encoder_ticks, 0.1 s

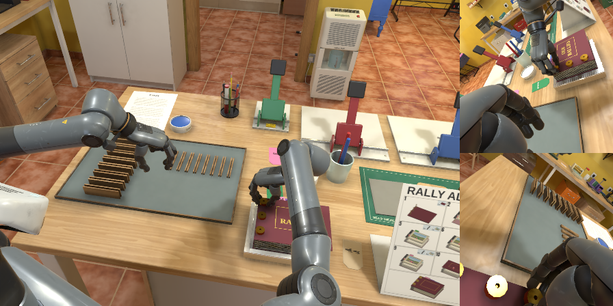R joints 67 35 -44 62 98 -82 -60, 666 -87 92, 0 0 -100, -6 100 0, 17, tips 17 30 124, 25 63 124, 6 64 124, -13 40 66. L joints 47 83 -29 131 88 -66 20, 516 173 224, 1 1 -100, -76 65 0, 37, tips 16 -20 123, 26 -74 125, 6 -73 124, -13 -40 66. Torso joints 555. Base. Camera 12 -329 870, 66 37 -65, 50 -86 3
2813,2444,1542,2757,3167,1114,1368,17,17,30,124,25,63,124,6,64,124,-13,40,66,2584,2995,1716,3533,3047,1292,2272,37,16,-20,123,26,-74,125,6,-73,124,-13,-40,66,555,0,0,2048

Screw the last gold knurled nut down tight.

2766,2498,1536,2883,3108,1208,1566,1,18,40,121,25,58,123,6,60,122,-13,40,64,2585,2994,1716,3535,3046,1291,2274,37,17,-20,123,26,-73,125,6,-73,125,-13,-41,66,555,0,0,2048
